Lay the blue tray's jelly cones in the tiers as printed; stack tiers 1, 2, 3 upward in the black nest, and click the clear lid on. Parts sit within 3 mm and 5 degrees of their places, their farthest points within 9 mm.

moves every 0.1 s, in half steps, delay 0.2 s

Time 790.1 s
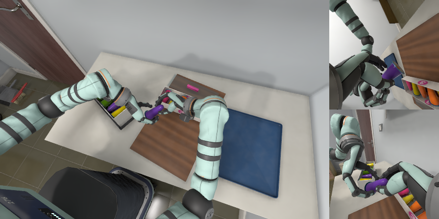C565 R487625311427566485472491596017t513524604i517554605m503554605e514634232 L480629308563571532465489593037t513486604i518436605m503436605e382626316

Lt500495500i500504500m500505500
Lt500496500i500504500m500505500
Lt500496500i500504500
Lt500499500i500501500m500501500
Rt501509498i500495499m500497499 Lt500494498i500502499m500501499
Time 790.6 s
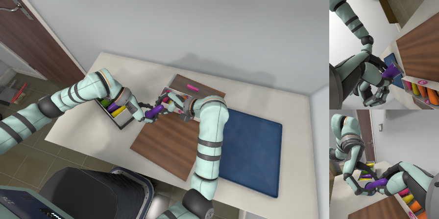C565 R487625311427566485472491596017t513524604i517554605m503554605e514634232 L480629309563571532465489593025t513480605i518442605m503443606e382626316

Rt500503500i500498500m500499500 L497496499t501490497i500505498m500503498
R497494499t500499500i500501500m500501500 L497494499t501488497i500506498
Rt500499500i500501500m500501500 Li500507499m500505499
Rt500498500i500502500m500502500 Lm500504499
Rt500498500i500503500m500503500
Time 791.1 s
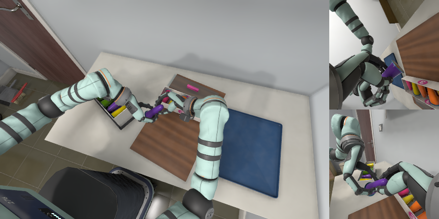C565 R487625311427566485472491596020t513522605i518555605m503555605e514634233 L480629309563571532465489593022t513478604i518443605m503444605e382625316

Rt500494500i500506500m500506500 Lt500489497i500508498m500505498
R502492499t500493500i500508500m500508500
R509488499
R520478501i500504500m501504500 L493498500498498501500
R529470505 L486500504497498502500
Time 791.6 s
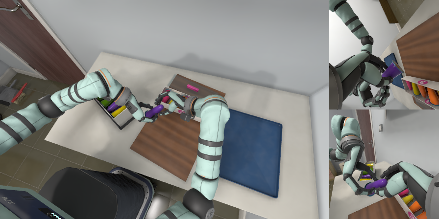C565 R488624311427566485472491596035t512516605i518563606m503563605e515633233 L480629309563571532465489593021t513478604i518443605m503444605e382625316

R534472502500504496500 L469502518493496504500
R534478494498508489500 L450506532489494509500
R530492483499510484500 L431512544484490512500e451504517
R524508475499512479500 L419516552482488516500e441504516
R518518469498514475500 L415516557480488517500e438498518
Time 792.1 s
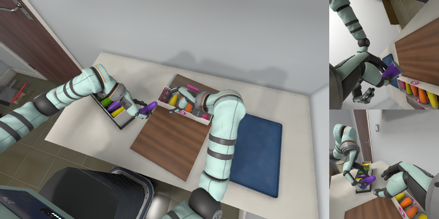C565 R498619310431571488476494597038t512514605i518564606m504565605e519626232 L470631315556578529460494592021t513478604i518443605m503444605e374626319

R516524466497516473500 L412518559479488519500e437494517
R516526466497518473500 L410518560479486519500
R516526466499518472500e506514461 L410518560479486519500
R515526464499516472500e504514462 L410518560479488519500
R515528464496516472500e506510461 L410518560479488519500
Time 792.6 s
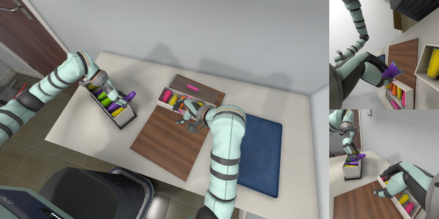C565 R504627302449586496491499600038t512514605i518564606m504565605e522629219 L446637331539590518450504586021t513478604i518443605m503444605e356625323

R516528466497516473500 L411518562480486517500
R516528466497516473500 L411520562481486519500
R514528467497516473500 L412520559480486520500
R514528467497518473500 L414518558479488519500
R516528466497518473500 L417518556480488517500
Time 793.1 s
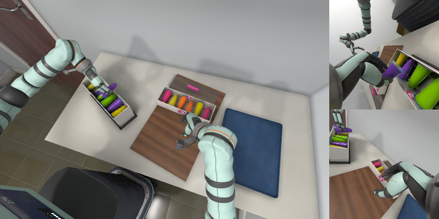C565 R509636293473596500508502600038t512514605i518564606m504565605e523632207 L421643348521598503438511578021t513478604i518443605m503444605e342620325

R516526466497516473500e494512468 L425516550484488515500
R514524470497514476500 L443512537489492512500
R510520475497512481500 L463506524494496509500
R507514481497508485500 L480502510497498507500
R504508488499506491500 L491498504499498503500
